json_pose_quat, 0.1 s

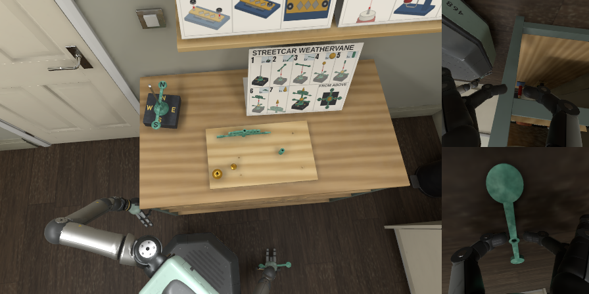R 374 -335 5, 25 -14 -96, 71 70 8, 24, tips 0 -22 129, 23 102 129, 0 20 130, -23 103 129. L 152 459 362, 41 -51 -76, 71 70 -8, 24, tips 0 22 129, 23 -103 129, 0 -20 131, -23 -103 129. Base. Camera 335 71 1960, 21 19 -96, 66 -75 -1
{"right": {"position": [0.374, -0.335, 0.005], "rotation": [0.142, 0.389, 0.910, -0.016], "gripper": 0.024, "thumb": [0.000, -0.022, 0.129], "index": [0.023, 0.102, 0.129], "middle": [0.000, 0.020, 0.130], "ring": [-0.023, 0.103, 0.129]}, "left": {"position": [0.152, 0.459, 0.362], "rotation": [0.306, 0.348, 0.870, -0.169], "gripper": 0.024, "thumb": [0.000, 0.022, 0.129], "index": [0.023, -0.103, 0.129], "middle": [0.000, -0.020, 0.131], "ring": [-0.023, -0.103, 0.129]}, "base": [0.000, 0.000, 0.000]}

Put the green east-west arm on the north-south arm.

{"right": {"position": [0.374, -0.337, 0.004], "ring": [-0.023, 0.102, 0.129]}, "left": {"middle": [0.000, -0.021, 0.131], "ring": [-0.023, -0.103, 0.130]}}
